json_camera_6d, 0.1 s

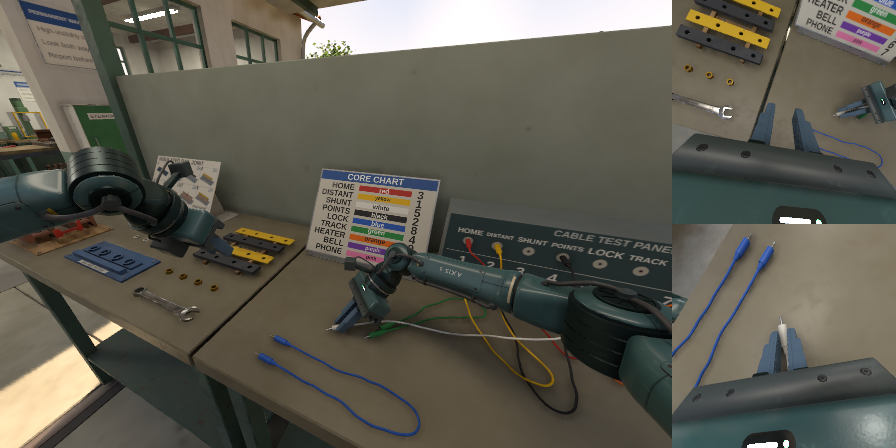R 13 234 550, -62 75 20, -22 -42 88, 11. L -225 48 452, 18 46 87, 95 13 -27, 26. Base. Camera 464, 0 -90 -43
{"right": {"position": [0.013, 0.234, 0.550], "rotation": [-0.750, -0.503, -0.430, -0.221, -0.421, 0.879], "gripper": 0.011}, "left": {"position": [-0.225, 0.048, 0.452], "rotation": [0.238, -0.876, 0.418, 0.954, 0.131, -0.268], "gripper": 0.026}, "base": [0.000, 0.000, 0.000]}

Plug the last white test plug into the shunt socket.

{"right": {"position": [0.013, 0.231, 0.547], "rotation": [-0.751, -0.502, -0.429, -0.225, -0.416, 0.881], "gripper": 0.000}, "left": {"position": [-0.225, 0.048, 0.452], "rotation": [0.238, -0.876, 0.419, 0.954, 0.131, -0.268], "gripper": 0.026}, "base": [0.000, 0.000, 0.000]}
